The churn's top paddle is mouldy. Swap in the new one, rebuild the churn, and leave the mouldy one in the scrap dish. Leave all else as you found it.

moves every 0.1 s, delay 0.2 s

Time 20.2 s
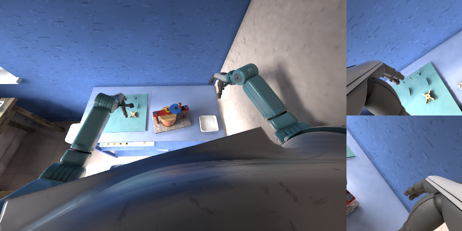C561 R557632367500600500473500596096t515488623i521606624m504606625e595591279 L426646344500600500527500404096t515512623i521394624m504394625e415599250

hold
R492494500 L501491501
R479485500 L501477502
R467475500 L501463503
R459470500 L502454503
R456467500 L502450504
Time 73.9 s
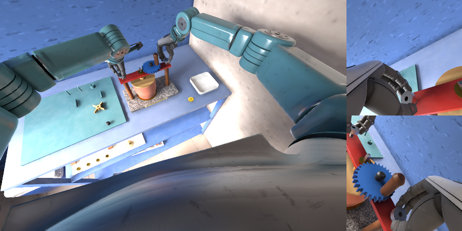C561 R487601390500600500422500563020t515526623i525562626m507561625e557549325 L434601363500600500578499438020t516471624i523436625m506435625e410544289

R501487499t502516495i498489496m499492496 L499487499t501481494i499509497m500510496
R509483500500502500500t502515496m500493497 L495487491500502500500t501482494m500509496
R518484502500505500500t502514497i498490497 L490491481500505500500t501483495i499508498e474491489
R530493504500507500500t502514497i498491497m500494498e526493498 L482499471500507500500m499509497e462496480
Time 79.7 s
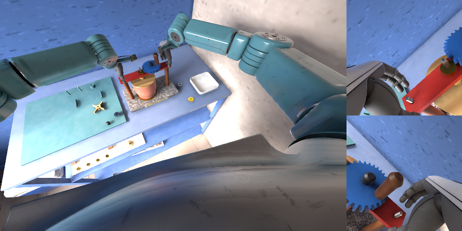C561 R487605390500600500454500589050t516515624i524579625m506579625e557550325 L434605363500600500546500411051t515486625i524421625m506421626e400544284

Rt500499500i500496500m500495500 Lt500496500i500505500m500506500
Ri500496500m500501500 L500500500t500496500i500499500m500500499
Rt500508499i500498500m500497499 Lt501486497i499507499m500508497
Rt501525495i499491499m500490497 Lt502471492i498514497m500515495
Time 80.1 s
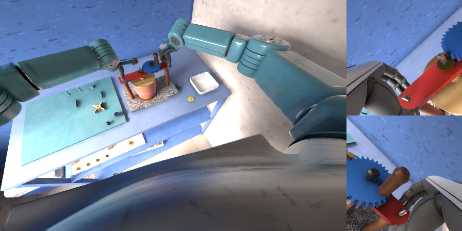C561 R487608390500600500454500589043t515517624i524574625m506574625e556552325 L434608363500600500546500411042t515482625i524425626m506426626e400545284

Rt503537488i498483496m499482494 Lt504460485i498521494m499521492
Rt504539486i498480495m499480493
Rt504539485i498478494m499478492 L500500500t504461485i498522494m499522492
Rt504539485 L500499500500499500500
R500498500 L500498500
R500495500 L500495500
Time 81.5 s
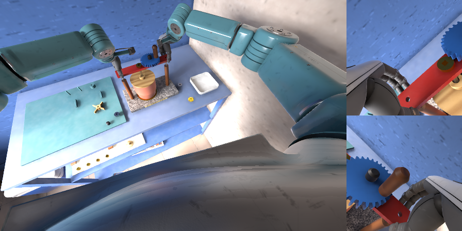C561 R487596390500600500454500589038t515521624i523573625m507573625e558547326 L434597363500600500546500411038t515479624i524427625m506427625e399540284

L500499500
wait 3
R499499500
R499499499
R499499499
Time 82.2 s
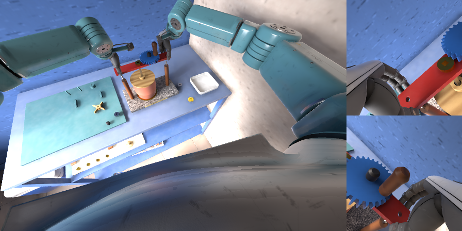C561 R487594390500600500454500589037t516521624i523573625m507573625e558546326 L434594363500600500546500411038t515479625i524427625m506427625e399538284

hold
hold
R504493490e511495500 L505493490
R509490480e522494499 L510490480
R514499472e530500496 L515499473
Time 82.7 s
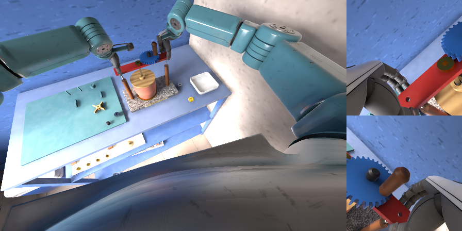C561 R487594390500600500454500589037t516521624i523573625m507573625e558546326 L434594363500600500546500411038t515479624i524427625m506427625e399538284

R516514468e531508493 L517514469
R516523467e529512491 L517523468
R515525468e527513490 L516525469
R514527469e522512491 L515528469
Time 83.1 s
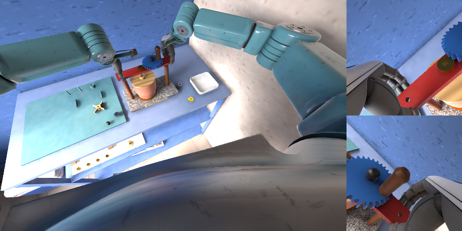C561 R492595380500600501454500589037t516521624i523573625m507573625e569546325 L439595353500600500546500411038t515479624i524427625m506427625e395538282

R513529471 L515530471
R513531474 L514531473
R512533475500501500500 L513533475500501500500t505460484m499521493
R511534477 L512535478e505520498
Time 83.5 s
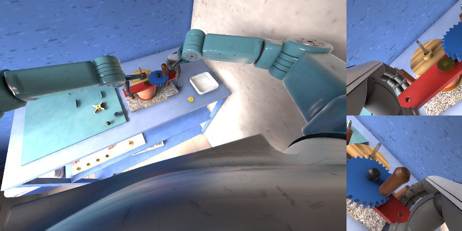C561 R499607367500600501454500589037t516521624i523573625m507573625e579552320 L445607340500600500546500411038t515479624i524427625m506427625e394545280

R510536480 L510537480e507520498
R508538483 L509538483e508522497
R507540486 L507540486e508523496
R505540489 L506541489e509523496
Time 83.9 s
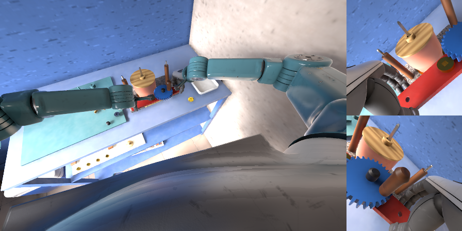C561 R504622357500600501455500589037t516521624i523573625m507573625e585559315 L450622330500600500546501411038t515479624i524427625m506427625e396554279

R503540492 L504540492e510522496
R502537495 L503537496e510520496
R501532497 L501532498e509517496
R500523498 L501523499e507511497
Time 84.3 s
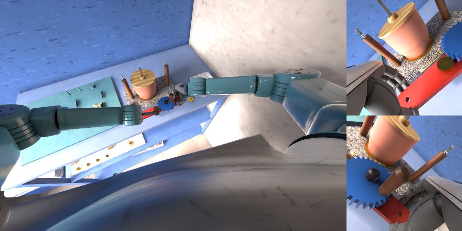C561 R506639352500600500454500589037t516521624i523573625m507573625e584567312 L452639325500600500546500411038t515479624i524427625m506427625e400564277

R500515499 L500515499
R500507500 L500506500
hold
Rm499480493
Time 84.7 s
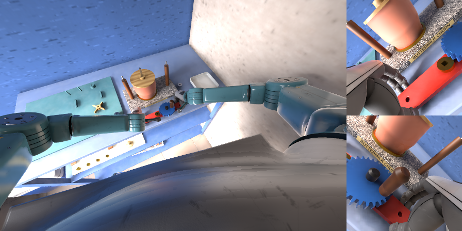C561 R506650351500600500454500589037t516521624i523573625m507573625e582572310 L453650325500600500545500411038t515479624i524427625m506427625e404570276

hold
Rt502531490i499484496m499484495 L500501500t504469490i498516496m500516495
Rt501511498i500494499m500494499 Lt501489498i500506499m500506499
Rt500499500i500501500m500500499 Lt500501500i500499500m500499500
Rt500499500m500501500 Lt500501500
R500500500t500499500i500502500m500502500 L500500500t500499500
R500495500t500498500i500502500m500502500 L500494500t501500500i500499500m500499500
